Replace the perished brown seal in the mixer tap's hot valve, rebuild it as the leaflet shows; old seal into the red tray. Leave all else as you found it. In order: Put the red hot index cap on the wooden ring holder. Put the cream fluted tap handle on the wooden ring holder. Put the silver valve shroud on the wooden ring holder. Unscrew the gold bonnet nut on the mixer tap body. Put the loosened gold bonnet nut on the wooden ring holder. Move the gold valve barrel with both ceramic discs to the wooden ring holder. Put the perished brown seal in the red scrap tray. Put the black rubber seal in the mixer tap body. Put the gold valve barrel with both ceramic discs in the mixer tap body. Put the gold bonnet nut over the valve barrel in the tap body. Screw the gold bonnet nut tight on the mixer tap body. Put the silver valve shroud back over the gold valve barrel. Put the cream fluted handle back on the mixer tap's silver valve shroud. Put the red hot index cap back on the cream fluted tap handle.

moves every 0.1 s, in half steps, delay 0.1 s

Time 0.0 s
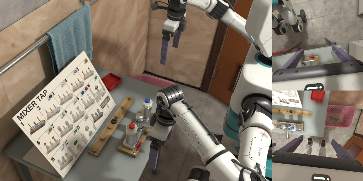C543 R543670490500600500544500590128e594636534 L531702389500600500456500410128e574650330

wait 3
L499500499501502499500
L499502499503502500500
L499502499504502498500
L497502500504504498500
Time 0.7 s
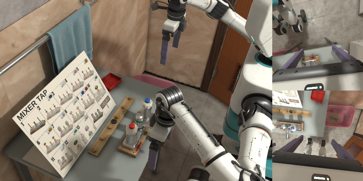C543 R543670490500600500544500590128e594636534 L530702389501600502455502411128e574652329

L497504500506506500500e500518497
L499506501507506498500e498526496
L497504503507508498500e496524499
L496506504507510498500e490528502
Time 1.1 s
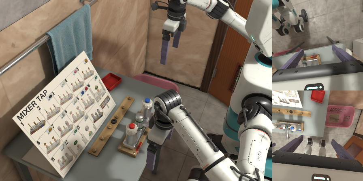C543 R543670490500600500544500590128e594636534 L530703390502600507450507414128e574656328

L496506507508512497500
L495504512508514497500e486524503
L495504514507514498500e479528505
L492502517506516500500e479526508
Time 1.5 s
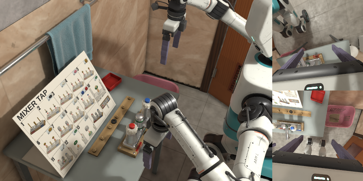C543 R543670490500600500544500590128e594636534 L528704392505599513441514421128e571662329

L491502519506520500500
L489500520506522500500
L489498520504522501500e475516515
Re501498501 L491494522503522503500e475504515
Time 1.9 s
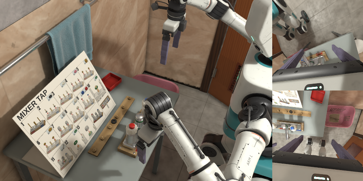C543 R543670490500600500544500590128e594636534 L526704396507598516430516430128e566666332

Re500502500 L489492523500522503500e474498516
L487488523499524504500e468498522
Re500502500 L487486520499526504500e470490521
L488486516496524504500e477486519
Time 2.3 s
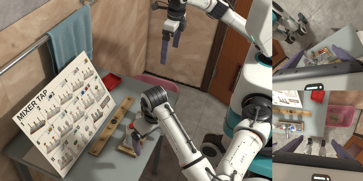C543 R543670490500600500544500590128e594636534 L524702401508599514419514444128e560666336

Re500498500 L488482513495520506500e478484518
L488482510495518506500e481482518
L488482508495518506500e486480515
L487482505493516504500e486476515
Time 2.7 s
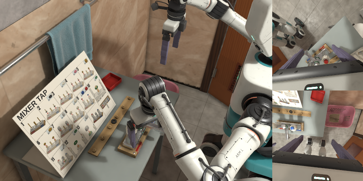C543 R543670490500600500544500590128e594636534 L521698403505600508410508457128e555662340

L489482503492514506500e488480513
L490482502493512504500e490482510
L493484499493510504500e495478509
L493486499495508506500e499482504
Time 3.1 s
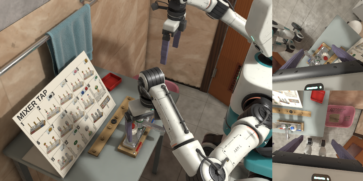C543 R543670490500600500544500590128e594636534 L519694403502600503407503465128e553657342

L493488499496506504500e499486504
L496490499496504502500e497486506
L497492500
L499496499
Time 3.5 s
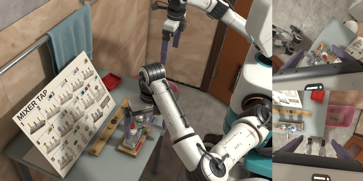C543 R543670490500600500544500590128e594636534 L518692403500600500405500468128e553654343

hold
hold
hold
R515500511e512494519 L489500512499522501460
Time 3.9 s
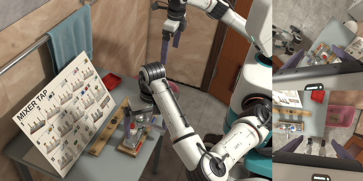C543 R543670490500600500544500590128e594636534 L518692403500600500405500469128e553654343

R531500526e527484542 L475498526499546501460
R550500544e549472562 L459496547499570501460
R566500553e568464571 L447500557500584500500
R571498558e580460569 L454510550500574500460
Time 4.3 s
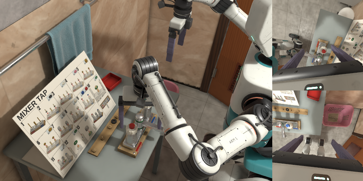C543 R555670500499600500544500590128e604630547 L508692413501600499403501523090e546651352

R570498557e584460559 L467516535501554501460
R558498543e569468543 L484512518502530504460
R541500530e550478525 L496506504500510503460
R519500515e526488510 L500502500501500501476
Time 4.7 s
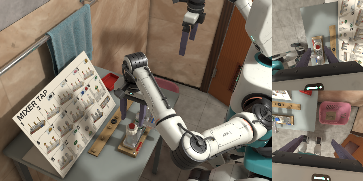C543 R566670508499600500544500590128e620623557 L506694416500600500409500541040e543651356

R506500505 L500500500
hold
R500500500
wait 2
L499510499
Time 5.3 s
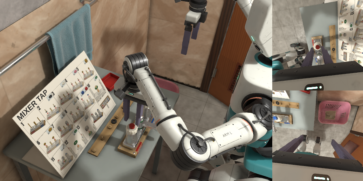C543 R566670509500600500544500590128e621623557 L506694416499600500409499540034e543651356

L499522499499500499500
L500530500
L500532500
L500526500
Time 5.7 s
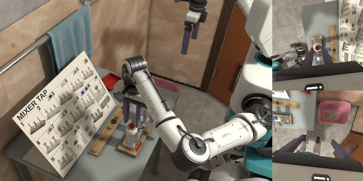C543 R566670509500600500544500590128e621623557 L505700416500600500409500541034e543653355

L500516500
hold
L500502500
L500500500500500500466
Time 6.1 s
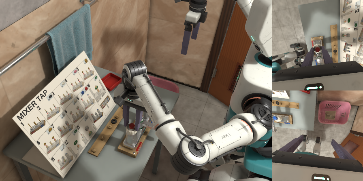C543 R566670509500600500544500590128e621623557 L505702416500600500409500540034e543654355

hold
hold
hold
hold
hold
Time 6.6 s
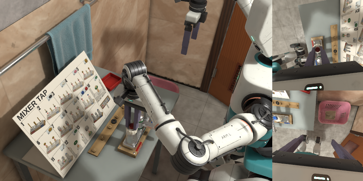C543 R566670509500600500544500590128e621623557 L505702416500600499409500540020e543654355

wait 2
L500484500
L497472506
L486476536
L468496569
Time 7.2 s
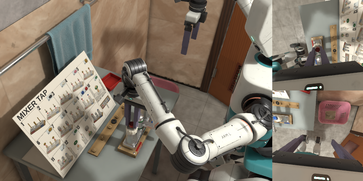C543 R566670509500600500544500590128e621623557 L505698418500600500409500540020e541652358

L461518586e463486578
L461536589e469494575
L462550585
L463560581
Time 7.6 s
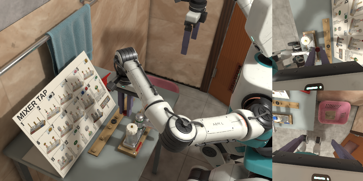C543 R566670509500600500544500590128e621623557 L497703436501600499409501541020e533651376

L466570575
L470578565
L479576543
L488566524
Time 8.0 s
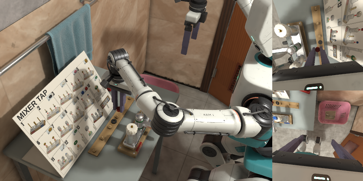C543 R566670509500600500544500590128e621623557 L490718451501600499409501541020e530657390

L493544510
L497524503501500501500e501504496
L500510500
hold
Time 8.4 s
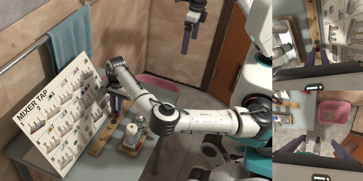C543 R566670509500600500544500590128e621623557 L489727454500600500409500541020e529659390

hold
L500504500
L500510500
L500510500
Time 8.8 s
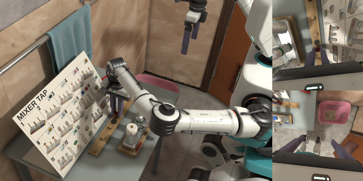C543 R566670509500600500544500590128e621623557 L489728454500600500409500540020e529660390

L500508500
L500506500
L501506499
L501504499
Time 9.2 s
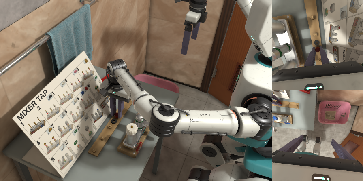C543 R566670509500600500544500590128e621623557 L489729453500600500409500540020e529661390

L500502500
hold
hold
L500502500500500500515
L500502500500500500514
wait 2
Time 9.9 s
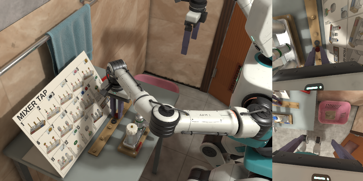C543 R566670509500600500544500590128e621623557 L489730453500600500409500540035e529661390

L500496500
L500480500
L500458500500500500522
L504432490
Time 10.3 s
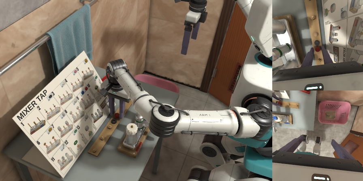C543 R566670509500600500544500590128e621623557 L489725453500600500409500540034e529659390

L509416478
L517414461e511460464
L525420444e517464447
L530432430e520474434
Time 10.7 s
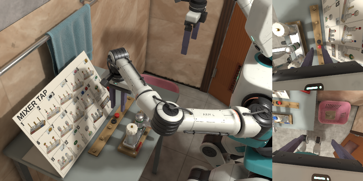C543 R566670509500600500544500590128e621623557 L492709447499600500409499540042e532651382

L535442421
L538454415
L538466412
L539488414
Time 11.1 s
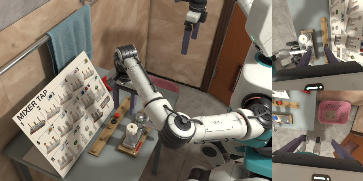C543 R566670509500600500544500590128e621623557 L499697430499600500409499541056e538650365

L535510421
L521540451
L507562484
L501550499
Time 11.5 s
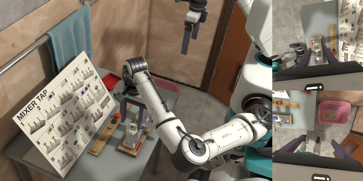C543 R566670509500600500544500590128e621623557 L505704416499600500409500541056e543655354

L500524500
L500508500
hold
hold
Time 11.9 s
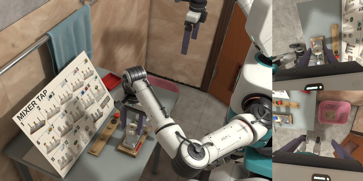C543 R566670509500600500544500590128e621623557 L505707416500600500409500541056e543656354

L500500500500500500460
L500500500500500500460
L500500500500500500460
L500500500500500500460
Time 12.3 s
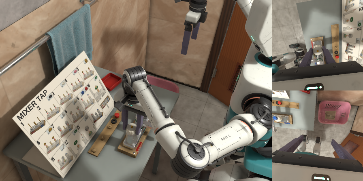C543 R566670509500600500544500590128e621623557 L505707416500600500409500540043e543656354

L500500500500500500490
L500500500500500500490
L500500500500500500490
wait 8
L500488500e501488501
L500474500
L500456500
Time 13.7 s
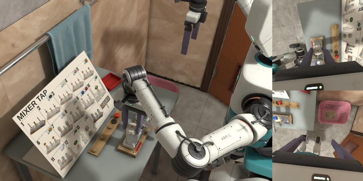C543 R566670509500600500544500590128e621623557 L505703416500600500409500540043e544654354

L499446507
L493458540
L487482575
L482506595
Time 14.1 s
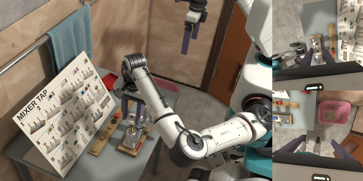C543 R566670509500600500544500590128e621623557 L503696427500600499409501541043e539650362

L479520601e469488578
L481532600
L482538598
L481546594
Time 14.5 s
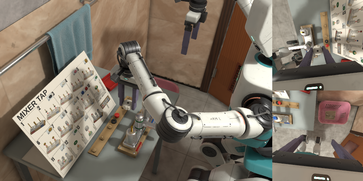C543 R566670509500600500544500590128e621623557 L499704449500600499409501540043e532649381

L482554590
L485564584
L484570573e494522562
L489572550
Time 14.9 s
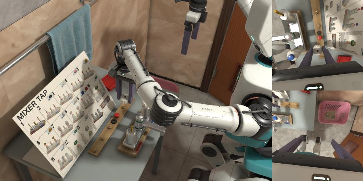C543 R566670509500600500544500590128e621623557 L497716465500600499409501540043e530654398

L493564529
L496544510
L500522503
L500508500
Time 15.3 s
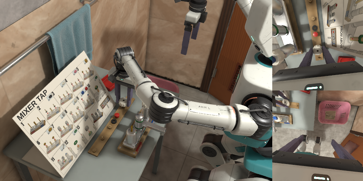C543 R566670509500600500544500590128e621623557 L496725469500600500409500540043e529658401

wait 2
L500500500
L500502500
L500506500
L500510500
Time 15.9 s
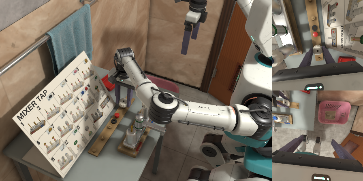C543 R566670509500600500544500590128e621623557 L496726469500600500409500540043e529659401

L500510500
L500508497
L500506497
L500506500
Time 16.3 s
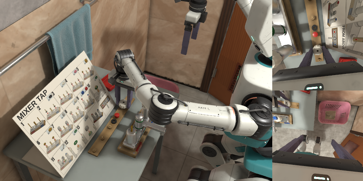C543 R566670509500600500544500590128e621623557 L496728468500600500409500541043e529660401

hold
hold
hold
L500502500501500499514
L500502500501500499512
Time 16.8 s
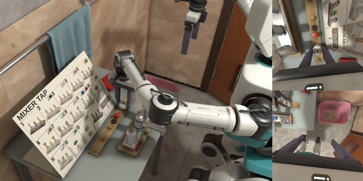C543 R566670509500600500544500590128e621623557 L496729468500600500409500541043e529660401

L500502500500500500500
hold
L500484500
L500458500
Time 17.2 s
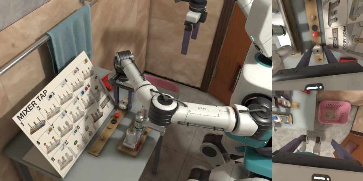C543 R566670509500600500544500590128e621623557 L496728468500600500409500541055e529660401

L503436491
L505424477
L507424454e507462457
L512434434e509462440
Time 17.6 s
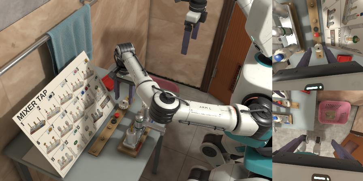C543 R566670509500600500544500590128e621623557 L496714465500600500409500541055e530653396

L514444423e512476429
L515452416e514486423
L517460412
L518466410
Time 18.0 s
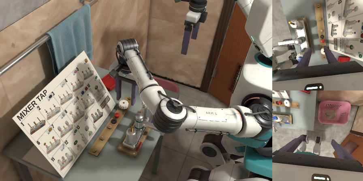C543 R566670509500600500544500590128e621623557 L500701445499600500409499540055e533649379

L517470409
L517476406
L518486407
L517502412
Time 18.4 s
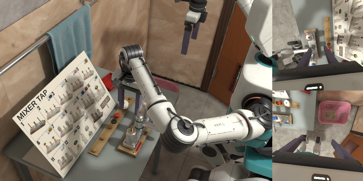C543 R566670509500600500544500590128e621623557 L504696425499600501409499541055e539650362

L512530434
L506564470e516524468
L501580496e508522483
L499572501e504518490
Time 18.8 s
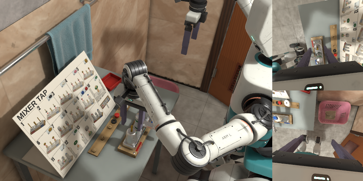C543 R566670509500600500544500590128e621623557 L505708416500600500409500541055e544656353

L500550500
L500528500
L500514500
hold
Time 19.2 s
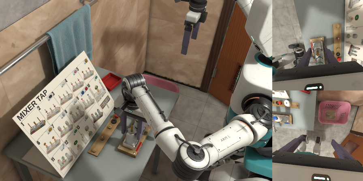C543 R566670509500600500544500590128e621623557 L505715416500600500409500541055e544658353

hold
L500500500500500500460
L500500500500500500460
L500500500500500500460
hold
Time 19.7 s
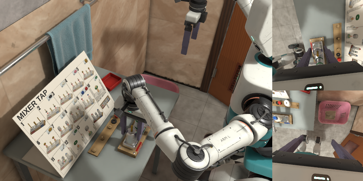C543 R566670509500600500544500590128e621623557 L505716416500600500409500541043e544658353

L500500500500500500460
L500500500500500500490
L500500500500500500490
L500500500500500500490
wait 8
L500482500
L500462500
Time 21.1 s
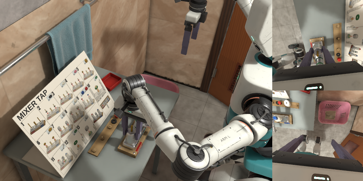C543 R566670509500600500544500590128e621623557 L505713416500600500409500540042e544657353

L499440501
L499422501
L500416500
L497422500
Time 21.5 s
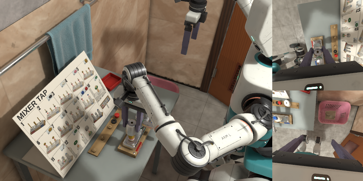C543 R566670509500600500544500590128e621623557 L505696416500600500409500541042e543653355

L471456508e488476527
L441494513e481484537
L428526515e479500538
L427546517e477508539
